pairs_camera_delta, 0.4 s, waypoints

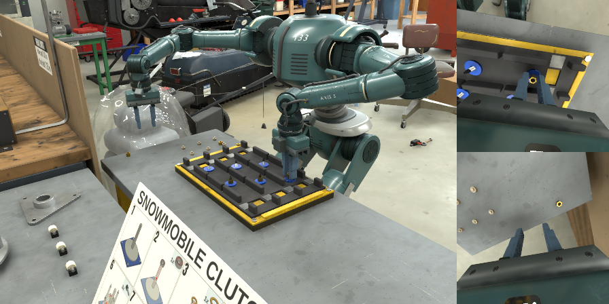R -286 -98 1465, 5 92 40, -95 17 -27, 39. L 172 58 1177, 5 91 41, 48 34 -81, 19. Base. Camera 585, -5 -91 -40

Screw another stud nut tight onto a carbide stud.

R: position x=+0 y=+0 z=+0 | L: position x=+0 y=+0 z=+0 rotation rx=-2.6 ry=-48.0 rz=-21.1 | base forward=+0 left=+0 turn_left=+0.0
